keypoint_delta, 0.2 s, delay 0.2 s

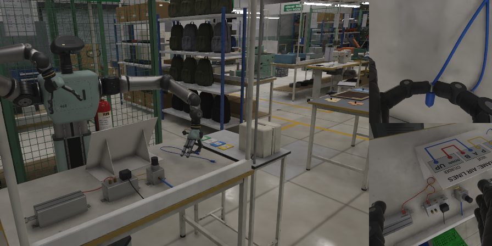R -604 334 1466, 30 94 17, 82 -35 46, 126, tips 0 -75 145, 23 74 147, 0 74 147, -23 74 147. L 44 691 1640, -5 97 -22, 69 20 70, 3, tips 0 13 128, 23 -85 143, 0 -8 130, -23 -84 142. Base. Camera 754, -1 29 96, 100 2 0

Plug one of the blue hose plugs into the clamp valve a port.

R500500500 L409496451469495489473494499t500492496i500496498m500511494r500504502 B500500500
